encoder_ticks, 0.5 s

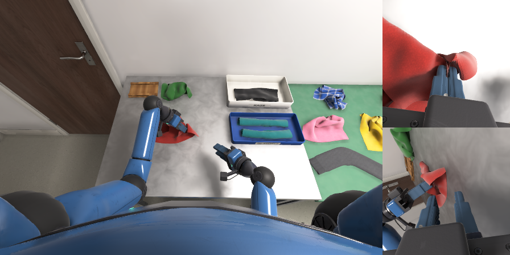R joints 7 -33 130 45 -58 32, 380 -118 97, 67 52 -53, -40 -36 -85, 26. L joints -8 13 92 30 -99 -22, 510 39 50, 0 -50 -86, -61 -69 40, 3. Torso joints 727. Base. Head 0 60. Camera 97 0 786, 50 0 -87, 0 -100 0
2126,1671,3524,2558,1392,2412,26,1951,2199,3092,2392,921,1792,3,727,0,0,2048,2047,2733

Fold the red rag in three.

2130,1665,3523,2569,1395,2425,26,1945,2195,3092,2406,938,1827,6,727,0,0,2048,2047,2733
